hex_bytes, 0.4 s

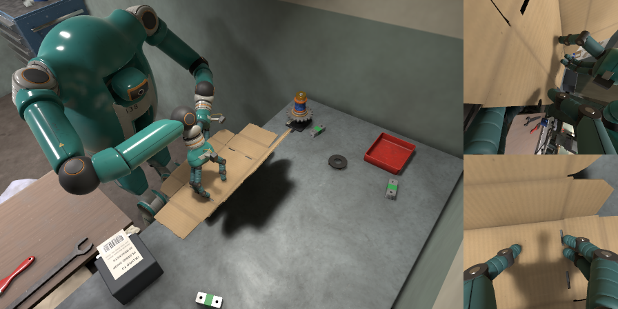R -132 743 579, 25 92 -31, -67 -7 -74, 66, tips 0 -40 144, 12 43 146, -12 43 146. L -188 745 738, -8 43 -90, -3 -90 -43, 20, tips 0 19 146, 12 -18 148, -12 -17 147. Base. Camera 1614, -7 72 69, 99 10 0

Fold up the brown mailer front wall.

80080080080080080064A8007DA80B8008008008008008009049BD7CEC4E9736C8EB78008008008008057F2800800805800800800
